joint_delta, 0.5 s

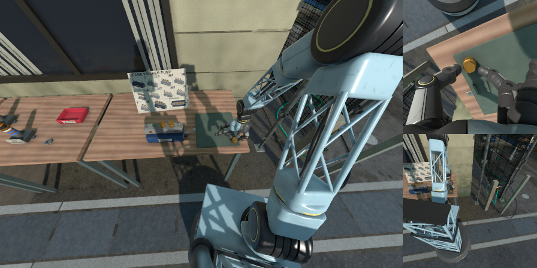R joints -2 28 13 128 -13 26 -57, 548 113 876, 0 0 -100, 13 99 0, 36, tips 0 -31 176, 30 124 157, 0 29 178, -30 123 159. Torso joints 485. Base. Camera 11 220 1626, 56 13 -82, 23 -97 0

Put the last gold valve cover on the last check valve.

R497508496501496492503486t500508500i500500500m500493500r500502498
